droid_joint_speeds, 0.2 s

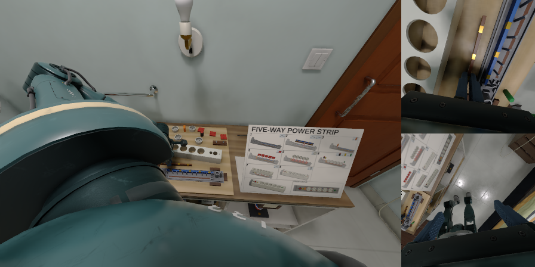R joints 134 48 -104 111 -57 98 -118, 367 -196 437, 0 0 -100, 0 -100 0, 110. L joints 48 96 -97 120 64 -46 -12, 223 437 31, 0 0 -100, -71 -70 0, 6. Torso joints 450. Base. Head 47 45. Camera 85 60 601, 48 52 -70, 73 -68 0

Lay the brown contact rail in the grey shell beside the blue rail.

[0.00, 0.00, 0.00, 0.00, 0.00, 0.00, 0.00, 0.00, 0.00, 0.00, 0.00, 0.00, 0.00, 0.00, 0.00, 1.00, 0.000, 0.000, 0.000, 0.00, 0.00, 0.00]
